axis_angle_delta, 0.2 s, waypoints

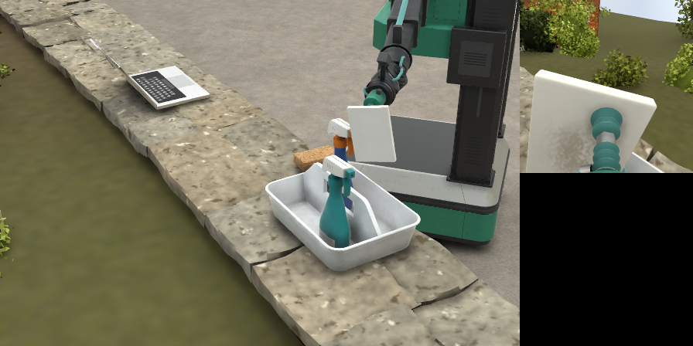R 0 898 286, 6 100 -2, 94 -5 33, 0. Camera -329 2331 984, 32 -81 -50, -93 -36 -3

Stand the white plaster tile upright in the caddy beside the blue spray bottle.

position: -1.0 -0.2 -5.1; rotation: -0.57 -0.74 0.36 8.3
